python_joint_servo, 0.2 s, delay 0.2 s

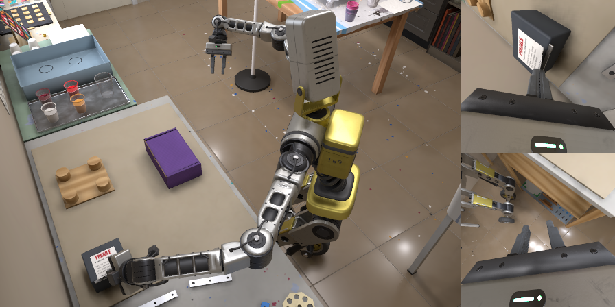R joints 107 42 -119 44 -35 98 -104, 529 -327 154, -15 55 -82, 97 24 -2, 35. L joints 96 91 -98 62 121 -54 19, 450 662 115, 70 -8 -71, -60 48 -64, 0. Torso joints 318. Base. Camera -71 1047 1196, 25 -64 -72, -93 -37 0
right.servo_j([1.870, 0.742, -2.082, 0.760, -0.615, 1.714, -1.820])
right.gripper.move(0.035)
left.servo_j([1.676, 1.595, -1.703, 1.084, 2.116, -0.944, 0.340])
left.gripper.move(0.000)
torso.move(0.318)
base.move(0.000, 0.000, 0.000)

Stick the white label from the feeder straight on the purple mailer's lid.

left.servo_j([1.693, 1.595, -1.671, 1.097, 2.069, -0.974, 0.382])
